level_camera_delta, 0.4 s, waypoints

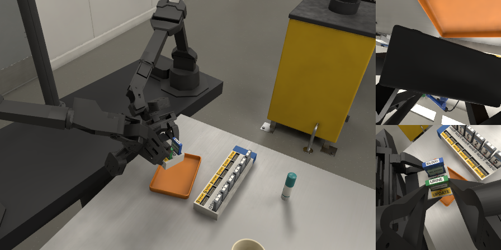R -41 635 682, 47 75 47, 62 10 -78, 34. L -35 680 710, 50 58 -64, 76 6 65, 65. Camera 1644, 2 63 78, 100 -3 0

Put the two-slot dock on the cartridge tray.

R499502500500500500490 L500501501500500500494
